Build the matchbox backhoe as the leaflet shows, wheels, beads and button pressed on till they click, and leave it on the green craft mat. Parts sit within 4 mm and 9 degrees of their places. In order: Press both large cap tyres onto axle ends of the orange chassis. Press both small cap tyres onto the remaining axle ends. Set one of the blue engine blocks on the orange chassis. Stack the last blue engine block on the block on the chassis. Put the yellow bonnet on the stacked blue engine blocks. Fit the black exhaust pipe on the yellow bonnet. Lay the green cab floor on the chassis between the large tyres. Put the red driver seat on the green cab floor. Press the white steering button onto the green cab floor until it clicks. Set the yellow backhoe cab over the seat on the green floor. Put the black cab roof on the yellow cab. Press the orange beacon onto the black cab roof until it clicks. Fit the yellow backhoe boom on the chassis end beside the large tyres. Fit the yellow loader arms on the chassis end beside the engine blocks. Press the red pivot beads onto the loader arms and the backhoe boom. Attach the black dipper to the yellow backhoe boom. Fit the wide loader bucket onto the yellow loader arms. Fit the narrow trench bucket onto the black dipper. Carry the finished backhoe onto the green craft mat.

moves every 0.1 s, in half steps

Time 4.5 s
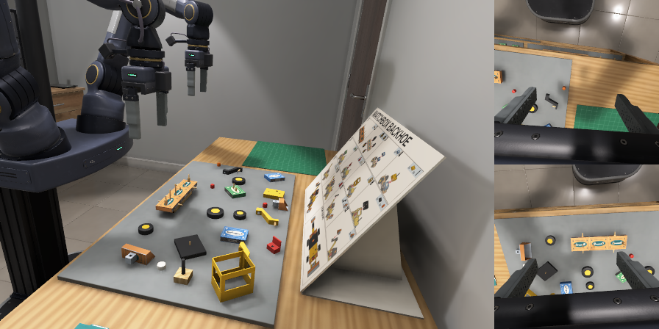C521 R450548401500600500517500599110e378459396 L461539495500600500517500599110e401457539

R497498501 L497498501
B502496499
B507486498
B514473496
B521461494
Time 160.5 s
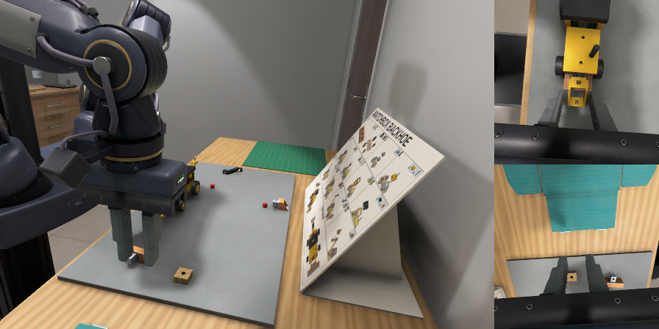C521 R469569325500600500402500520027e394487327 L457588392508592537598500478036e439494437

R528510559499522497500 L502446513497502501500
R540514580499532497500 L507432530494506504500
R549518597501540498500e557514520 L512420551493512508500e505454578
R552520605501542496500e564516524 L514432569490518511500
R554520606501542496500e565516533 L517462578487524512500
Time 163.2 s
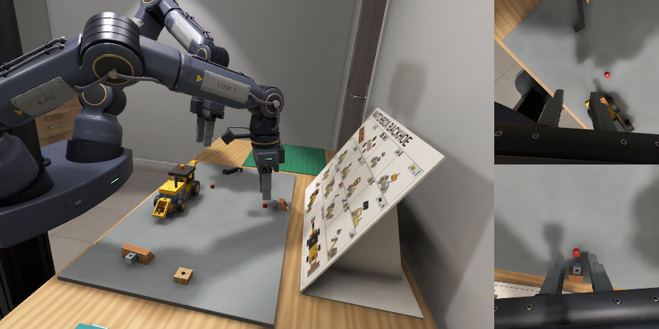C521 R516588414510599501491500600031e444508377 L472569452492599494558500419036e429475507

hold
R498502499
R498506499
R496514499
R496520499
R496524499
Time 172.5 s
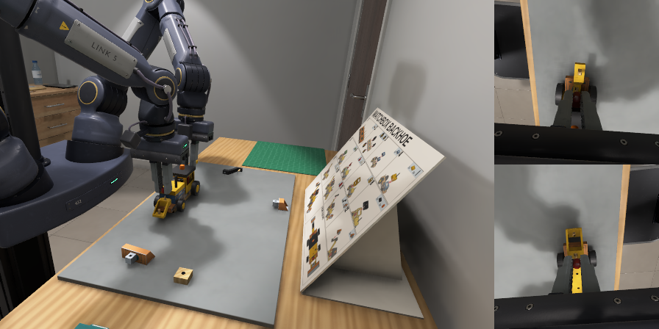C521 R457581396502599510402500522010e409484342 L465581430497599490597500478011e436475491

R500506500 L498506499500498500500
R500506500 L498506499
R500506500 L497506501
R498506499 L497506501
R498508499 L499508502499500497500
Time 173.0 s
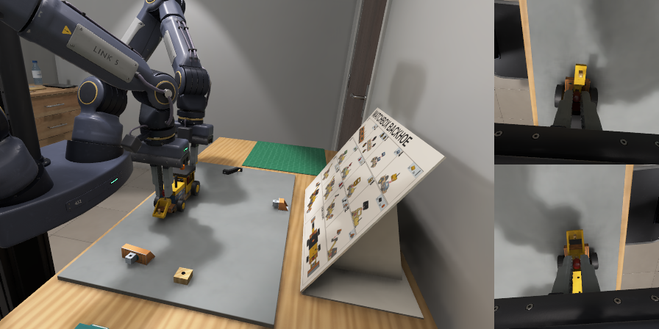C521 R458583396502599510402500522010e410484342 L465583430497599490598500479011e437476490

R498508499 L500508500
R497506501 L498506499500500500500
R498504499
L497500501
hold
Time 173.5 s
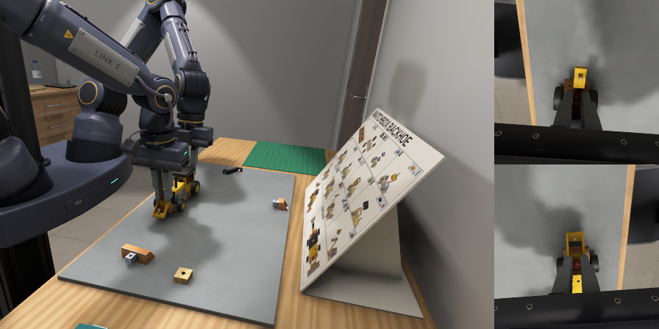C521 R458585396502599510402500522010e411485341 L465584430498599490598500479011e438476490

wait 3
L499500502
hold
hold
R497502501 L499502504
R497504501 L499504504
R498508499 L497508501
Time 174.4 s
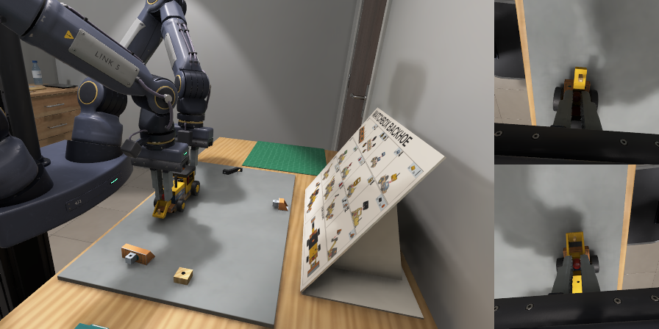C521 R458585396502599510402500522010e411485342 L465585430498599489598500478011e438476490

R498512499 L497512501
R498514499 L497514501
R498514499 L499514504
hold
hold
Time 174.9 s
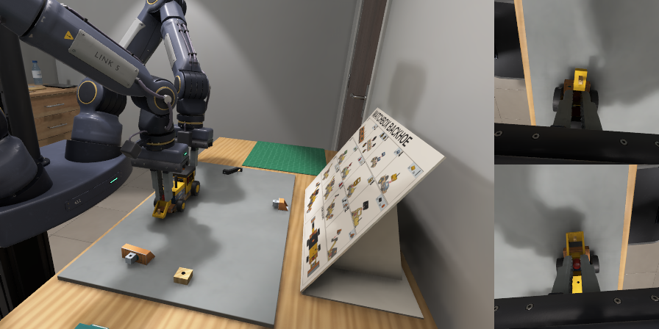C521 R458585396503599510402501522010e411485342 L465585430498599489598499478011e439477489

R498512499 L497512501
R498508499 L497508501
R498502499 L497502503
R498496499 L497496503
R498492499 L497492503
R496490499 L497490501
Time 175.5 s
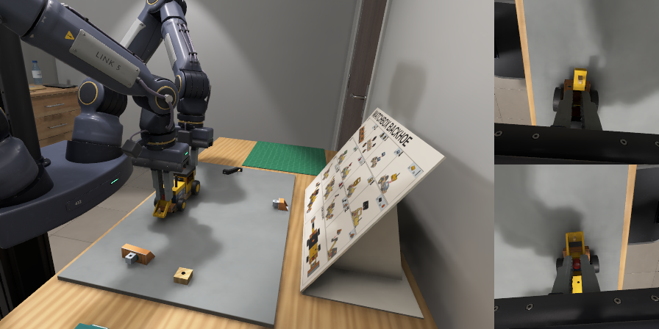C521 R458585396502599510402500522010e411485342 L465585430498599489598500479011e438476490

hold
hold
hold
R498502499 L499502504
R498504499 L499504504
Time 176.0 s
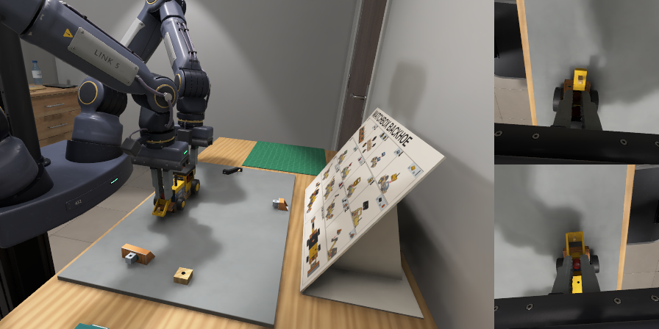C521 R458584396502599510402500522010e410485342 L465584430498599489598500479011e438476490

R498504499 L499506502
R498504499498500499511 L499506502500500500511
hold
hold
hold
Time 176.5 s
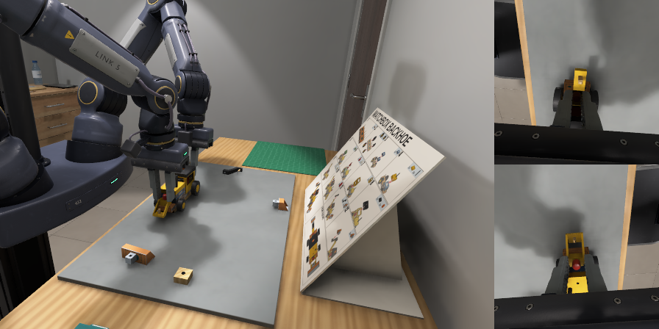C521 R458585396502600510402500522021e411485342 L465585430498599489598500479019e438477490

hold
hold
R500498500
R500488500 L498492499
R497478501 L497482501
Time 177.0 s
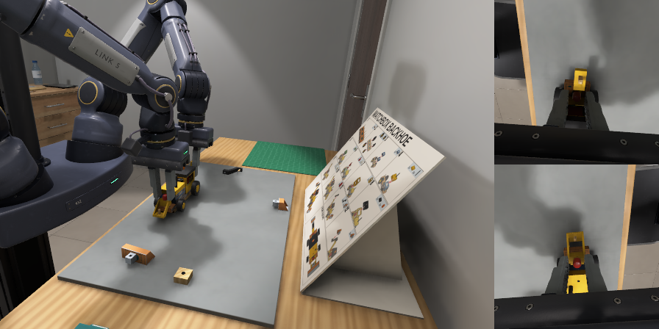C521 R458584396503599510402500522021e411485342 L465584430498599489598500479022e438476490

R497466501500502500500 L497466501
R498458499499506502500 L497456501
R498464493499518502500 L498452499
R498476489499532504500 L502454501
R498480480496552505500 L505462510503502499500
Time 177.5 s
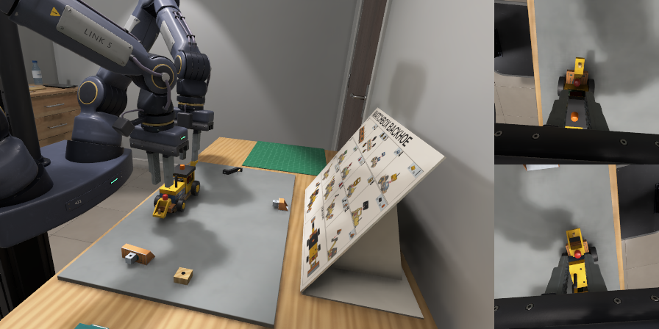C521 R458575394502600508408498540021e405481343 L466573430498599490598500478022e432473493

R500480475494568506500 L514470522503506499500
R500480470494578506500 L524474536503510499500
R499480468494580506500e482486510 L532480547503514499500
R499482472494574504500e485490507 L542488561503522497500
R498484476495564502500 L552496575506528496500
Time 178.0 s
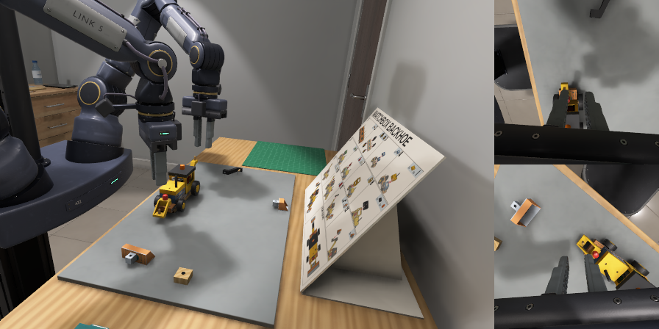C521 R458570386500600502456498590021e400476346 L475568443499600493593499464022e429473499

R499490485496542501500 L559500586508532496500
R499492491497526501500 L565504593508536496500
R499496497497512501500 L560518584507532498500
R498498499500504500500 L548540570505526498500
L537568553505518498500
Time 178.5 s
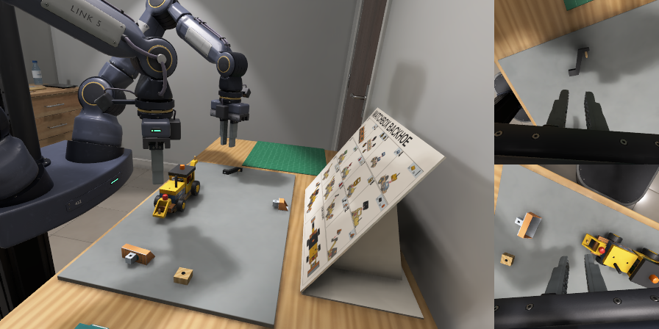C521 R458569384500600500472500596021e398475348 L490574465499600499580500440022e433477505

L525586536503510499500
L516574522503506499500
L507548515501504498500
L502522507
hold
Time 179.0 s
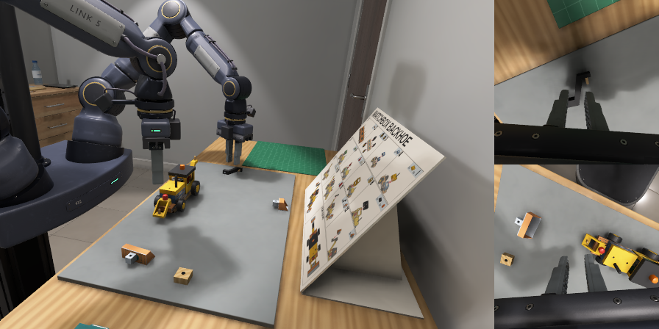C521 R458569384500600500472500596021e398475348 L494589470500600499577500436022e441483506

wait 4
L499498497
hold
hold
hold
L498502499
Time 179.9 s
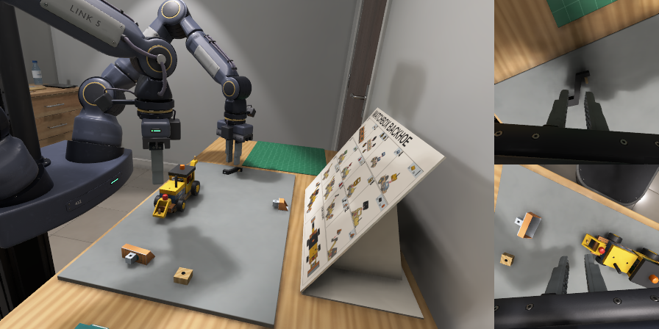C521 R458569384500600500472500596021e398475348 L494588469500600500577500436022e442483506

L498506499
L498514499
L499522497
L499524497
L497524497
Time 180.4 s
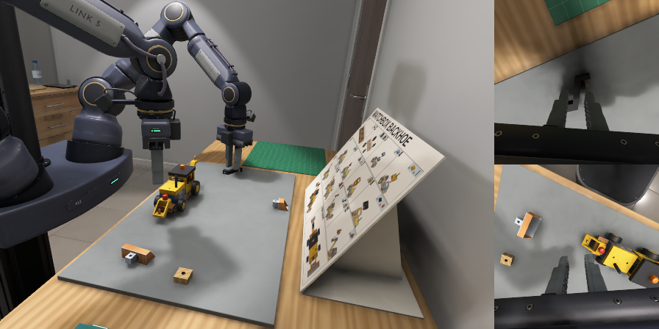C521 R458569384500600500472500596021e398475348 L494593469500600500577500436022e444485505

L498516499
L498510499
hold
hold
L498498499500500500486
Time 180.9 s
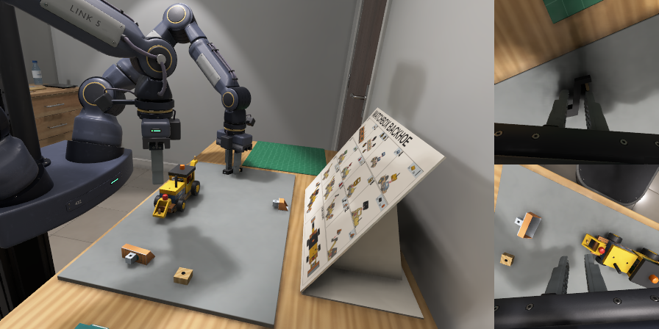C521 R458569384500600500472500596021e398475348 L494596469500600500577500436022e446487505

hold
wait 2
L498498499500500500497
hold
hold
R504492508504500501505 L499488502
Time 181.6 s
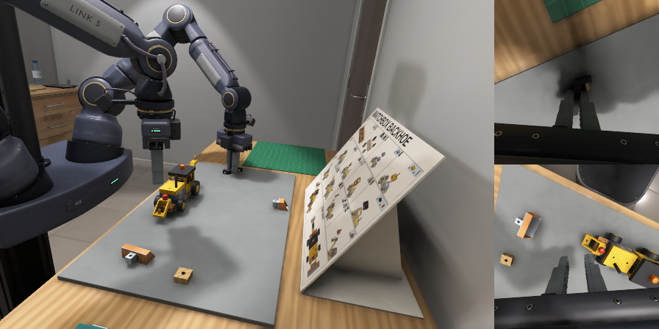C521 R458569384500600500472500596021e398475348 L494596468500600500577500436008e446487505

R515484518511500504500 L498478499
R531474534525500507500 L496470492496496499500
R542462551537500511500 L495466483491492497500
R553450565546500514500 L492456463480482495500
R561444574550500513500 L486450442468474493500
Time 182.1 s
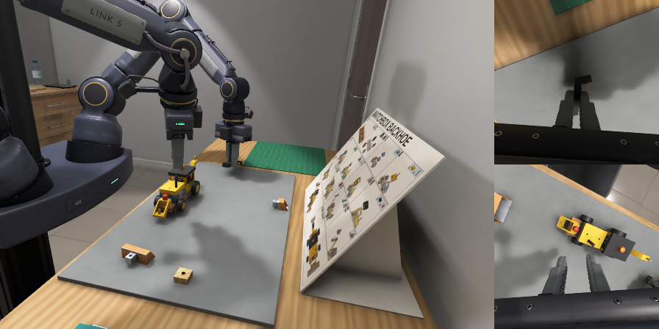C521 R468561395492596526473472592026e406480345 L493588464502600492581494442008e440483506

R565442576552500514500 L482438424457466496500
R563444575552500514500 L480428412448460497500
R553454565547500512500 L480424406445460500500
R540466556537500511500e553554499 L480426406444462504500
R520490547523500506500 L482432413447466507500
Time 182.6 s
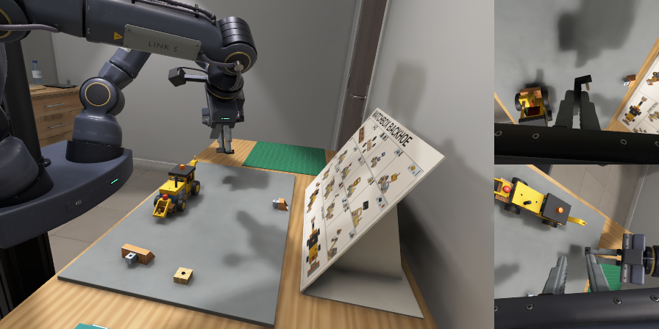C521 R483547414481574564479433571026e423495344 L488569441514586451595474482008e429477512

R506512538512502502500 L483442426453472507500
R496518528 L487456447466482505500
R493514519 L492472468480490504500
R495508509500500500500 L497488484489496502500
L498496495
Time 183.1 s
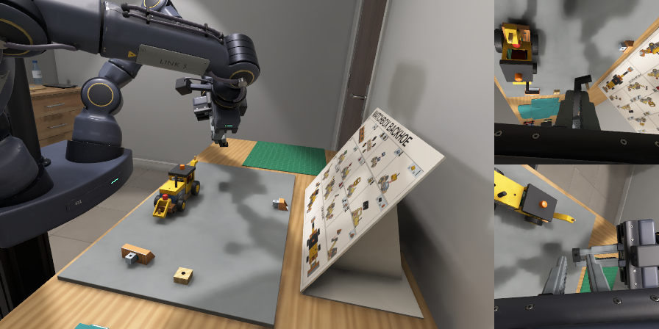C521 R484551421480571568481429568026e426497345 L486559429520571432597477504008e427478516

hold
hold
hold
hold
R497502501
R496504505
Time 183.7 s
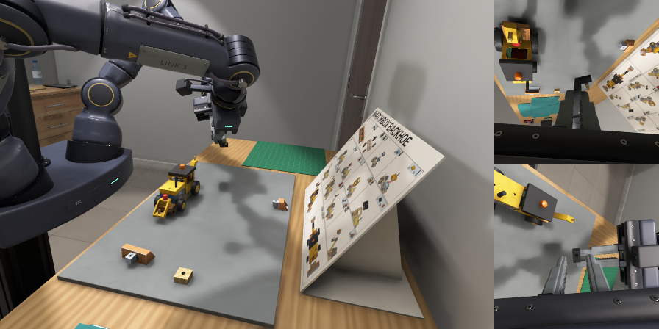C521 R484551421480571568481429568026e426498345 L486559428519571432597477504008e427478516

R494510511
R493514514
R494516517
R494516517
R494512513
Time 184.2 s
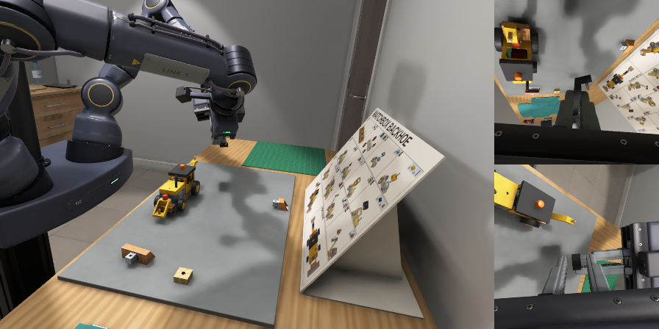C521 R482555425480571568481429568026e428498346 L486559428519571432597477504008e427478516

R495506507
R497502503
hold
hold
R498498499500502500483
hold
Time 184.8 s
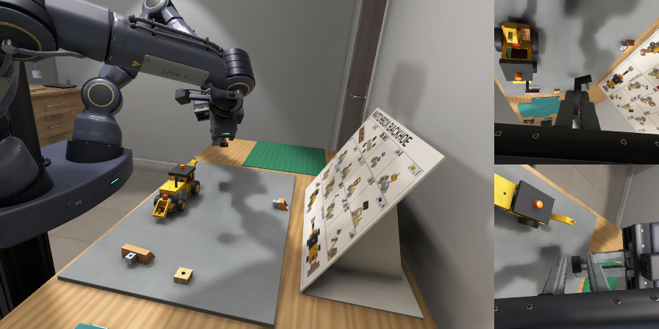C521 R482556426481571568481429568025e428498346 L486559428519571432597477504008e427478516

R498498499500500500500
hold
R498498499500500500497
hold
R498498499500500500497
R498498499500500500497
R498498499500500500497
R498498499500500500497
R498498499500500500497
R498498499500500500497
R498498499500500500497
R498498499500500500497
R498498499500500500497
R498498499500500500497 L497500501500500500511
R498498499500500500497
R498498499500500500505
hold
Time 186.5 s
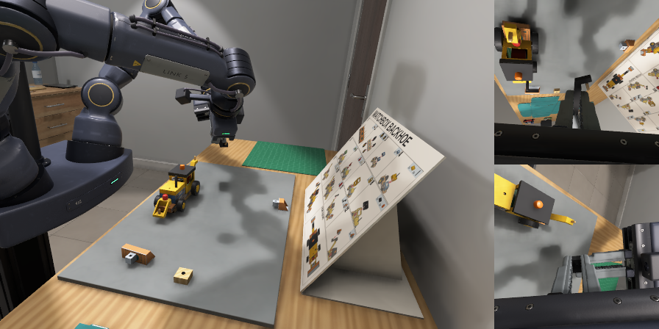C521 R482556426480571568481429568012e428499346 L486559429519570432597477504012e427478516

hold
L498498499
hold
L496492505
L494486511
L491476520
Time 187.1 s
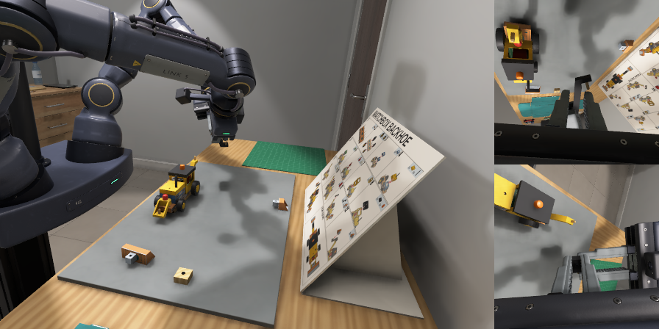C521 R482556426480571568481429568012e428498346 L485558430519571432597477504019e425477517

R496500501501498498500 L490470528
R495500502498496495500 L498476537
R494498506493492489500 L506492542e485502518
R487498512486482478500 L520510553
R481498519479470469500 L532526566
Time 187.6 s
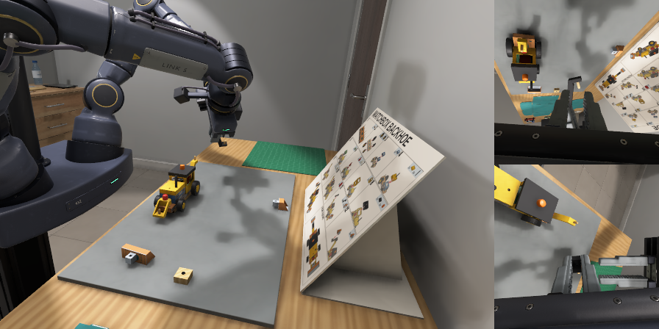C521 R481556427482576563470435570012e427496348 L487555441519570432597477504019e419476521

R477500524472460465500 L541536578
R474498525468454464500 L548540587
R472498526468450465500 L544538581
R472498524467448467500 L535530565
R474500525466448471500 L523520544
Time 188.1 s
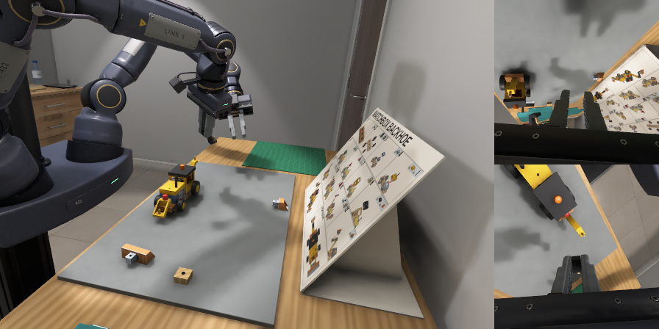C521 R475556434489594532425471560012e426487361 L498565461519570431597477504019e424485529

R474498525466450477500 L514512526
R478500520470458483500e508496551 L505504510
R482504515474464489500 L499500502
R482512515479470493500
R482522515483476494500
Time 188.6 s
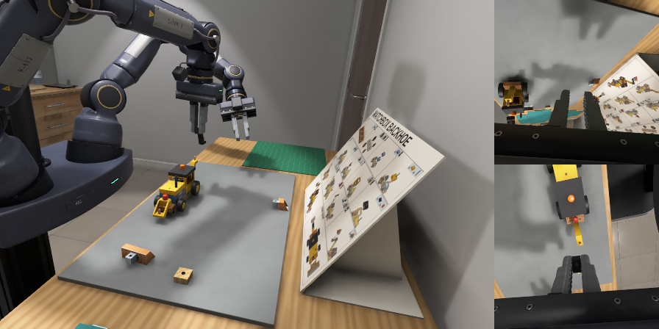C521 R470557440497600502405497530012e427486375 L501567465519570432597477504019e425487531

R487528508489484496500
R492526504494490498500
R496530501
R496534501
R496534499
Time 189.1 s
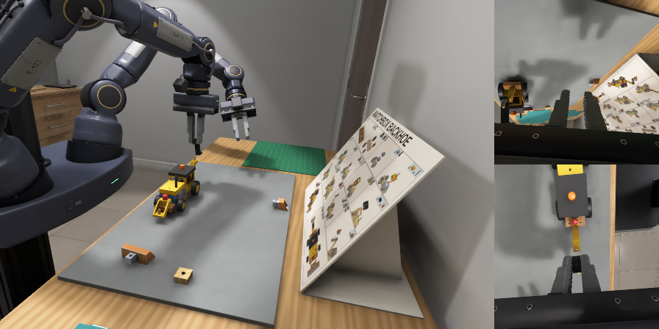C521 R468566441499600496402500521012e429487378 L501567465519570432597477504019e425487530

R499530497
R499522497
R498514499
hold
hold
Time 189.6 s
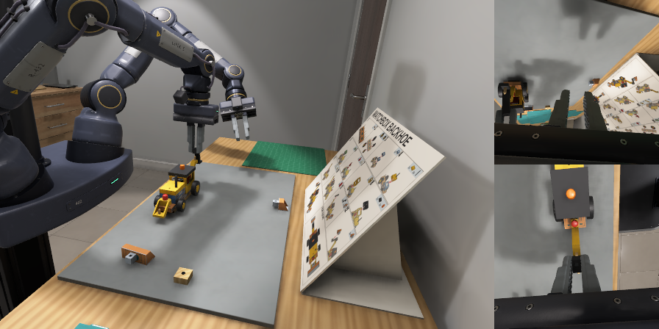C521 R468572441499600496402500521012e431489379 L501567465519570432597477504019e425487530

hold
hold
hold
R497498497
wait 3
R498502499
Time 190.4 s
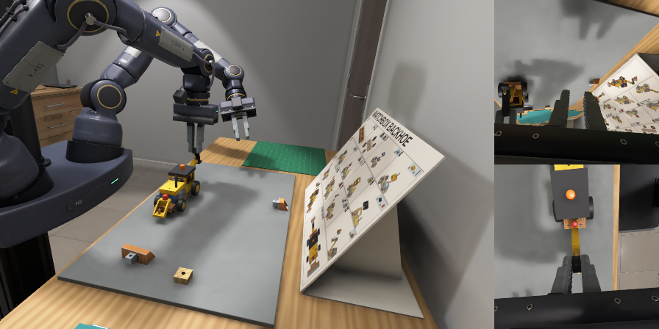C521 R468572441499600496402500521012e431489379 L501567465519570432597477504019e425487530

R497504497
R497506497
R499506497
R498510499
R496510499
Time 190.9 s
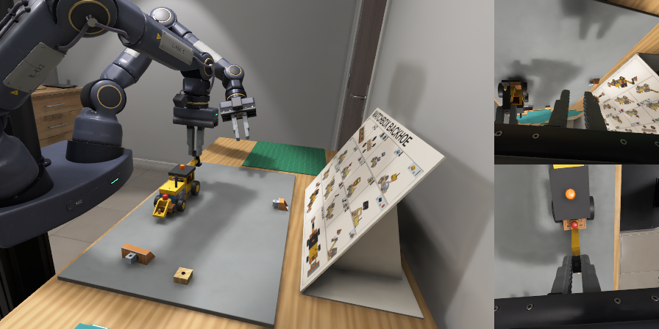C521 R468574441499600496402500521012e431489379 L501567465519570432597477504019e425487530

R497508497
R499506497
hold
hold
hold
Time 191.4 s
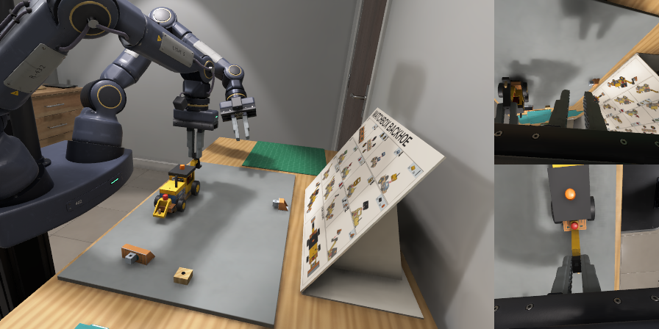C521 R468575441499600496402500521012e432490379 L501567465519570432597477504019e425487530

hold
hold
hold
R496502499
R496506499
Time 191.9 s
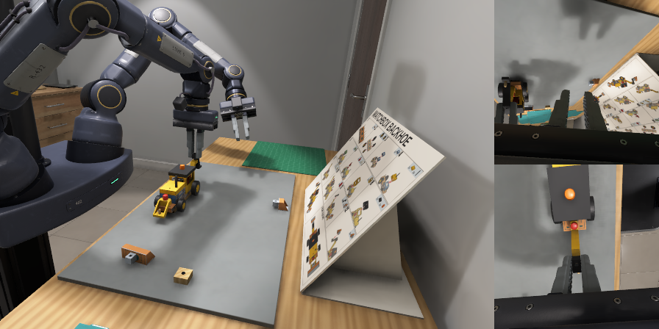C521 R468575441499600496402500521012e432490379 L501567465519570432597477504019e425487530

R499506497
R499504497500500500510
hold
R496500499
hold
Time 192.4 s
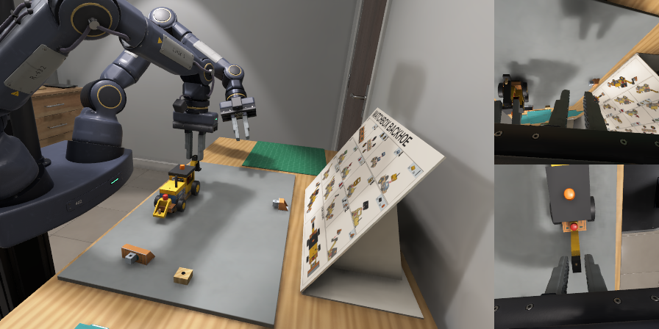C521 R468577441499600496402500521022e432490379 L501567465519570432597477504019e425487530

hold
R498488499
R499476497
R498464495
R495456483500502500540
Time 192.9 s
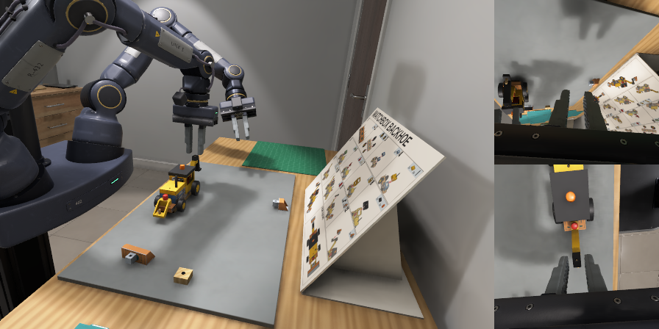C521 R468571440499600496402500521022e430489378 L501567465519570432597477504019e425487530

R492458455500502500540
R487470428503502499540e470478439
R485482421503502499540e468482434
R485490421500502500537
R484496412500504500500
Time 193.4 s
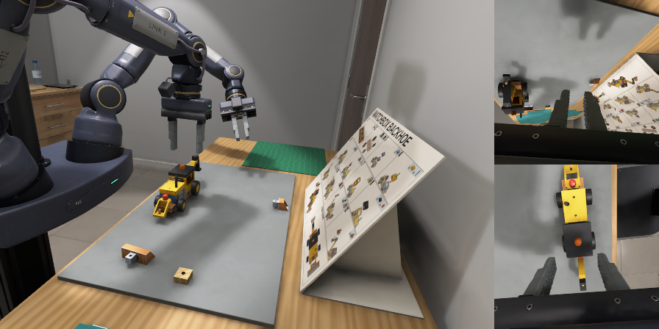C521 R465565421500600497403500524062e422483364 L501567465519570432597477504019e426487531

R482498394502506501500
R480498381502506501500
R481498379500504500500
R480498376500504500500
R479500378502506501500
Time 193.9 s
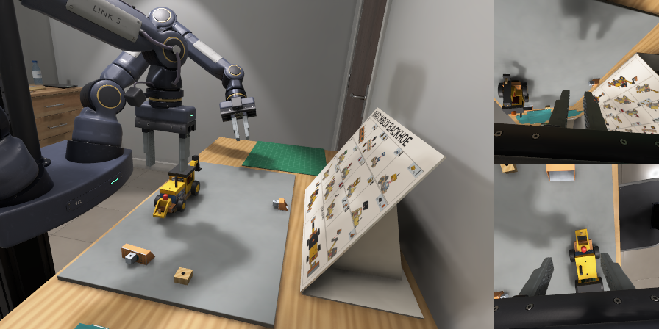C521 R460565389499600499404500528066e404477348 L500567465519570432597477504019e425487531

R479506385503506499500
R481514396501504498500
R484534406500504500500e472506471
R487558421e496516469
R490574437500502500500e510522472
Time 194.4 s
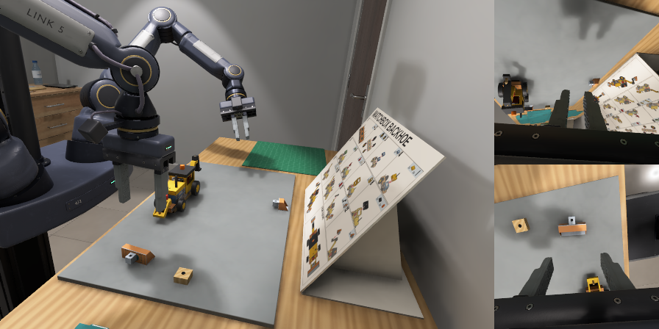C521 R456575364500600500405499532066e392477339 L501567465519570432597477504019e426487531

R490578450
R493560466
R495538479
R497516490
hold
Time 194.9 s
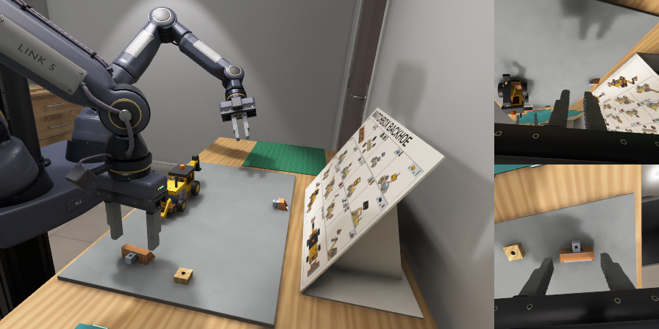C521 R455587357500600500405500532066e396482334 L500567465519571432597477504019e426487531

R498498499
hold
R498500499
R498504499
R497508501
R497516501500502500500
R499524502
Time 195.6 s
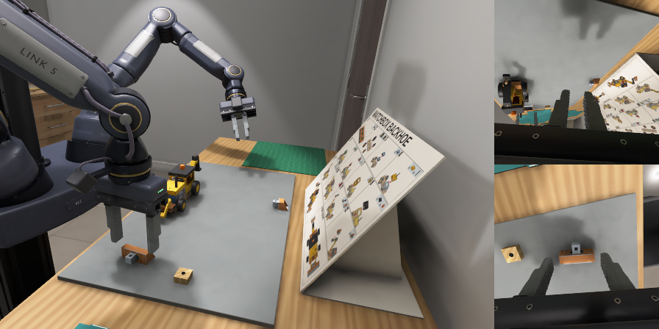C521 R455589357500600500406500533066e397482334 L500567465519570432597477504019e426487531

R499528502
R498526499
R496520499
R497512501
hold
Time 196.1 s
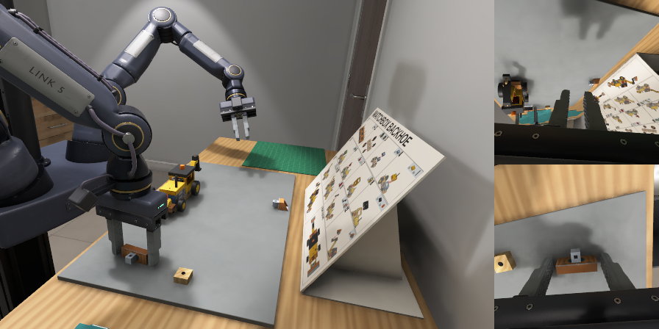C521 R455595357500600500406500533066e400485333 L500567465519571432597477504019e426487531

hold
hold
R498498499500502500497
R498500499500502500496
hold
